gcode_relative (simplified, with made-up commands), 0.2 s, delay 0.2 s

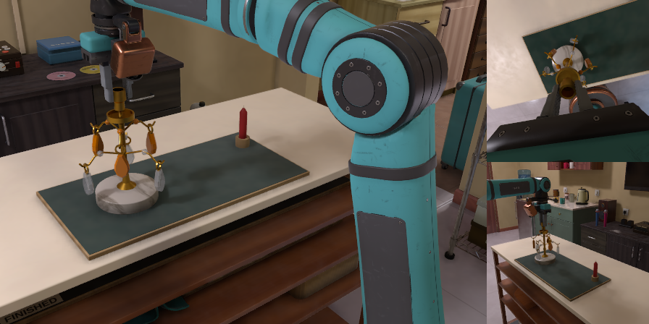R 740 -20 252, 0 0 -100, -24 -97 1, 28. Camera -57 567 615, 56 -69 -47, -77 -64 3

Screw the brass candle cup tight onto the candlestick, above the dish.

G91 G1 X0.1 Y0.3 Z-1.6 A0.0 B0.0 C0.0 S21.8
